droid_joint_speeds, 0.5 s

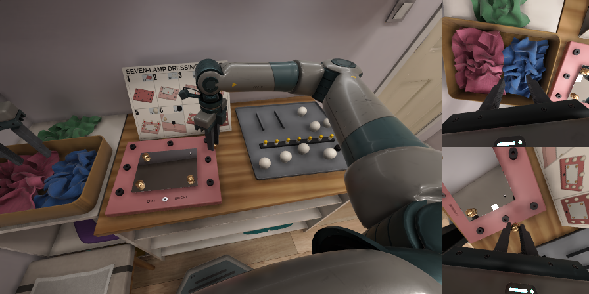R joints 85 35 -85 115 -92 94 -145, 537 -135 92, 0 -1 -100, 70 -72 0, 24. L joints 83 57 -70 96 87 -104 44, 611 412 156, 0 0 -100, 12 -99 0, 60. Torso joints 643. Base. Head -19 49. Camera 130 -24 565, 62 -21 -76, -33 -95 0

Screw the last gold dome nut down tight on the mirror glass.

[-0.02, -0.32, -0.02, -0.28, -0.05, -0.02, -0.14, 1.00, 0.00, 0.00, 0.00, 0.00, 0.00, 0.00, 0.00, 0.53, 0.000, 0.000, 0.000, 0.000, 0.00, 0.00]
